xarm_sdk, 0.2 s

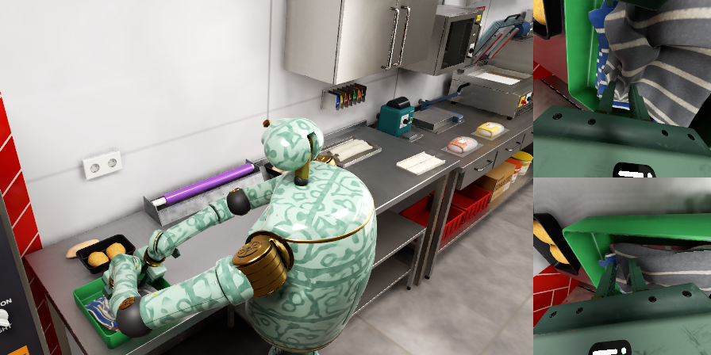R 558 38 56, 50 6 -87, -84 28 -46, 24. L 574 153 57, 45 -11 -89, -83 30 -46, 24. Base. Camera -271 948 1105, 33 -81 -48, -92 -39 3
right.set_servo_cartesian([558.4, 38.2, 55.8, -151.8, 10.9, -102.9])
right.set_gripper_position(183)
left.set_servo_cartesian([573.9, 153.2, 56.7, -152.4, 2.5, -108.7])
left.set_gripper_position(189)
base.move(0.0, 0.0, 0.0)

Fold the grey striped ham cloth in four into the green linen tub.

right.set_servo_cartesian([562.5, 35.4, 58.4, -153.2, 11.1, -103.2])
right.set_gripper_position(237)
left.set_servo_cartesian([576.2, 150.9, 59.1, -154.0, 3.0, -108.8])
left.set_gripper_position(235)
base.move(-0.1, 0.0, 0.0)
